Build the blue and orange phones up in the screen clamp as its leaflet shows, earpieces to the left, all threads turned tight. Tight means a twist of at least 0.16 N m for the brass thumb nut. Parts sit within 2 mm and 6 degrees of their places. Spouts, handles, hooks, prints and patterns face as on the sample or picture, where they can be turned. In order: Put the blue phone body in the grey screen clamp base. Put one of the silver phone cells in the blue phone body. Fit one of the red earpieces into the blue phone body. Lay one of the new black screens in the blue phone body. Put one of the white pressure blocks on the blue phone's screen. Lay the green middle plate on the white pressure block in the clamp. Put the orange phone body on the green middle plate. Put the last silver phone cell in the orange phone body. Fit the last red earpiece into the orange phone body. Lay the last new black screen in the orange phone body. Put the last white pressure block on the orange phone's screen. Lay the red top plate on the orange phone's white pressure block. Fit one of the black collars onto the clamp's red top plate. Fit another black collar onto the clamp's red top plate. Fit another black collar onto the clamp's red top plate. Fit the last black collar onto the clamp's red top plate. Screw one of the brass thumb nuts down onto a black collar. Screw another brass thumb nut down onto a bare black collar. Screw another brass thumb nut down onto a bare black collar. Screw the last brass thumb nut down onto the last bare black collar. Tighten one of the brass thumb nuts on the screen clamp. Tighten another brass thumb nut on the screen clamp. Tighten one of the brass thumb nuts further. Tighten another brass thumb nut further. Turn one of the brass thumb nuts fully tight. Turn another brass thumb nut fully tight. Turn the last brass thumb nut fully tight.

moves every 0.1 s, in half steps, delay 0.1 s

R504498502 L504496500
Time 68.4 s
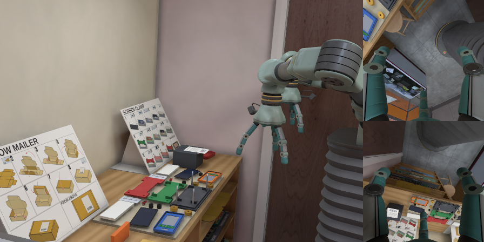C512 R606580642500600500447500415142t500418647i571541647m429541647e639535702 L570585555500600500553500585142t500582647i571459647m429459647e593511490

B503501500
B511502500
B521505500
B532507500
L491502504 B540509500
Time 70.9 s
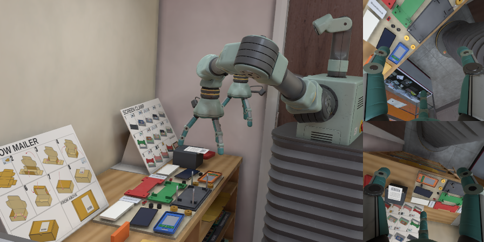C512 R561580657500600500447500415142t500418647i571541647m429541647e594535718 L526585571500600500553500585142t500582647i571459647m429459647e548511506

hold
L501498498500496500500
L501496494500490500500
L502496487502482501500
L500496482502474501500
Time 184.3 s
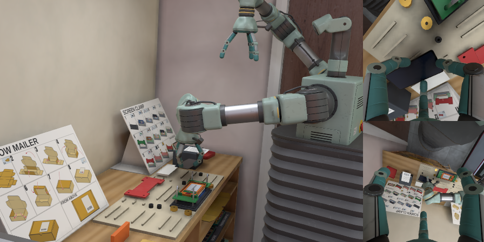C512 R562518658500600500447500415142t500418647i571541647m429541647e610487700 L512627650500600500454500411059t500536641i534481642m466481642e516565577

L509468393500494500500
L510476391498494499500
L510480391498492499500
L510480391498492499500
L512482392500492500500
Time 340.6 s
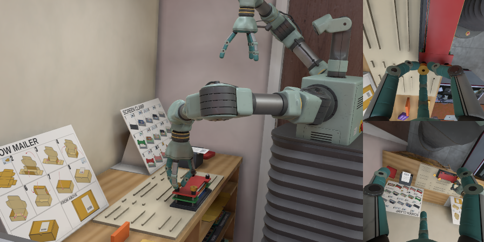C512 R562518658500600500447500415142t500418647i571541647m429541647e609488701 L504623581500600500596500526019t500517646i515491646m485491646e528542518

L504496500498628499500
L504496500498608499500
L504496500500582500500e496488507
L503496499500548500500
hold
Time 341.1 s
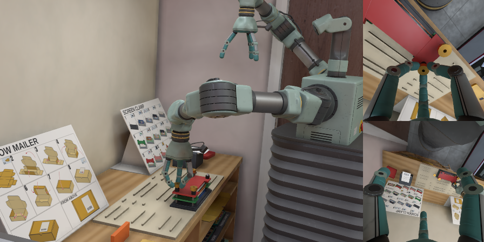C512 R562517658501600500447500415142t500418647i571541647m429541647e609488701 L504623581500600500577500437019t500517646i515491646m484490646e528540518

hold
hold
L504496500499492502500t500493497i491507495m509506495
L504496500499482502500t500498499i497503499m503502499
L504496500500462500500t500501500i500499500m499500500
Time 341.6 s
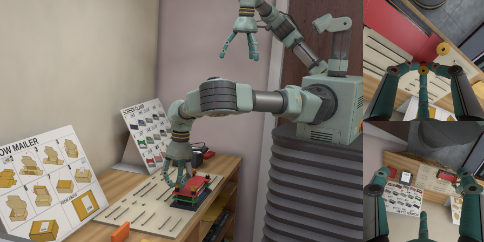C512 R562518658500600500447500415142t500418647i571541647m429541647e609488701 L504623581500600500575500434019t500517646i515491646m484490646e528539519

L503496499500440500500t500502500i502499500m498499500
L503496499500408500500t500503500i502498500m497499500
L503496499502382501500t500504500i503498500m497498500
L502496501502366501500t500504500i504497500m497498500
L504498502502362501500t500504501i504498500
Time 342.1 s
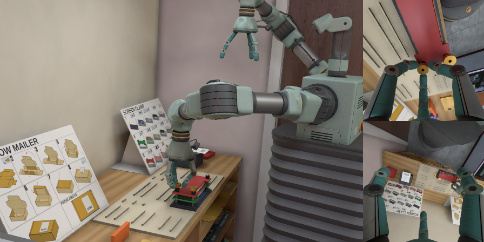C512 R562517658500600500447500415142t500418647i571541647m429541647e609487701 L504623581500600500600500493028t500521646i519489647m481488647e528541518

L504498502500360500500i502499500m498500500e497506505
L502496501500360500500m499500500
L502496501500358500500
L502494501500358500500
L504498500500358500500
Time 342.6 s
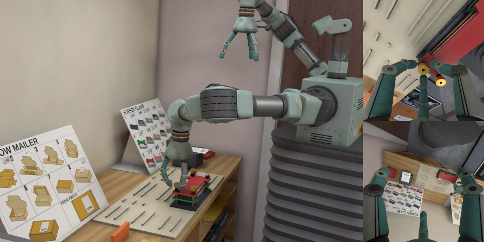C512 R562518658500600500447500415142t500418647i571541647m429541647e610488700 L504623581500600500560500580033t500524647i521488647m479488647e528544517

L504498500501360503500
L504498500499360502500
L503496499500360500500
L502496501500358500500e496508503
L502496501502360501500
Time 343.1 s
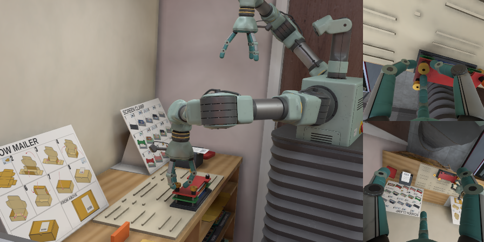C512 R562517658500600500447500415142t500418647i571541647m429541647e610488700 L504623581500600500445500584033t500524647i521488647m479488647e529548517

L504496502501360503500
L504498500500360500500
L504498500500358500500
L502498501500358500500e497512505
L502498501502358501500
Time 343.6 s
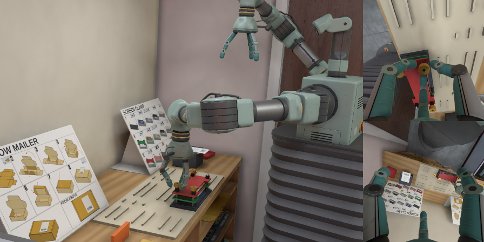C512 R562518658500600500447500415142t500418647i571541647m429541647e609488701 L504623581500600500401500488033t500524647i521488647m479488647e529550516

L502496501502360501500t500499500i499501500m501501500
L504496500500360500500t500495498i495503498m505503498
L504496500500360500500t500499500i499500500m501500500e497510505
L504496502500360500500
L502498501500364500500t500498501i498501501m502501501
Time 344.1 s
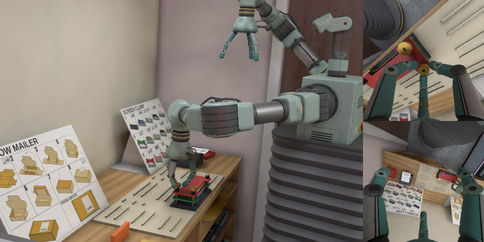C512 R562518658500600500447500415142t500418647i571541647m429541647e609488701 L504623581500600500467500406028t500522646i519489646m481489646e529553515

L502498501500384500500t500495500i497502500m503502500
L503498499500412500500t500495500i496503500m504503500
L504496500500452500500t500495500i496503500m504503500
L504496500500486500500t500500499i496503500m500501500
L504496502499524502500t500497498i497502498m503502498
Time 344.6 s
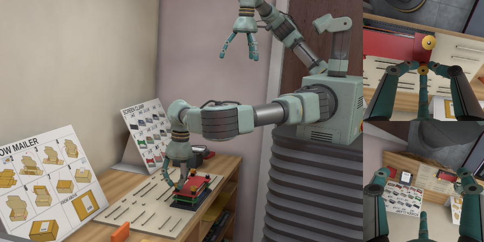C512 R562517658500600500447500415142t500418647i571541647m429541647e609488701 L504623581500600500537500407021t500518647i516491647m483490647e530555515

L504498502499552502500t500493496i492504495m509505495
L502498501500584500500t500491497i491505495m511506495
L502496501500610500500t500492497m511505495e496484504
L504496502500626500500
L504496502500632500500i491506495m511504495
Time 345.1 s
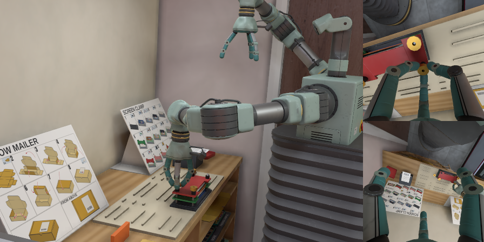C512 R562517658500600500447500415142t500418647i571541647m429541647e609488701 L504623581500600500481500402019t500517646i515491646m484492646e530554516

L504496502500632500500t500491496i490507494m513505494
L504496500498632499500t500490496i488508494m514506494
L504496500500630500500i488508493m515506493
L506496501498632499500t500490495
L504496500500632500500m514505493e495486506
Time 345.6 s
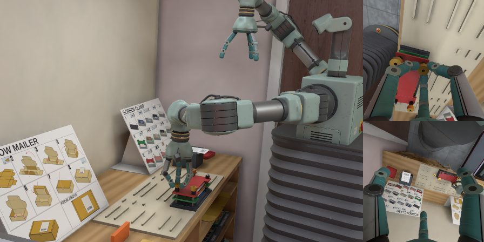C512 R561518658500600500447500415142t500418647i571541647m429541647e609488701 L504623581500600500410500457019t500517646i515491646m484492646e529551516

L504496500500632500500
L504496500500630500500
L504496500500630500500
L504496500497632501500
L504496500497632501500
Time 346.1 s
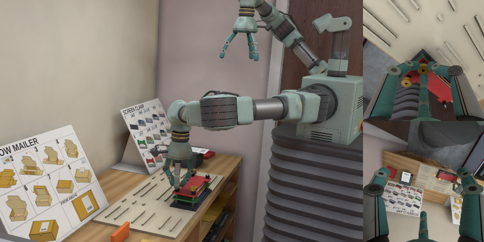C512 R562517658500600500447500415142t500418647i571541647m429541647e609487701 L504623581500600500423500564019t500517646i515492646m484492646e529549516

Re497502496 L504496500500632500500e496484507
L505496498500632500500
L504496497500632500500
L503496499498632499500
L503496499498630499500
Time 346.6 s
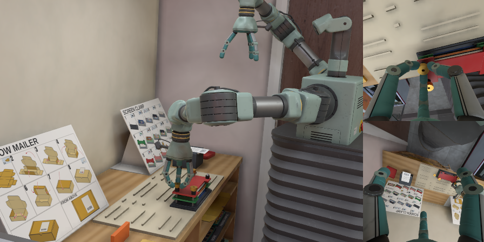C512 R562517658500600500447500415142t500418647i571541647m429541647e609488701 L504623581499600500516500599019t500517646i516492646m485492646e529546517

L503496499498630499500
L503496499500632500500e497486505
L503496499500632500500
L503496499500632500500
L503496499500632500500
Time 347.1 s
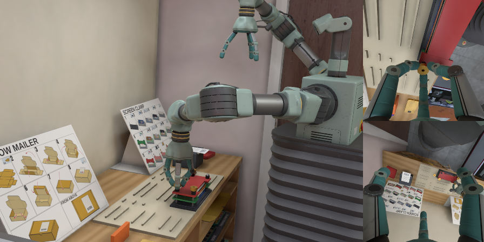C512 R562517658500600500447500415142t500418647i571541647m429541647e609487701 L504623581500600500593500537019t500517646i516492646m485491646e528543517

L503496499499632502500
L502496501499628502500e496484509
L504496502500608500500
L504496502498582499500
L504496502500548500500
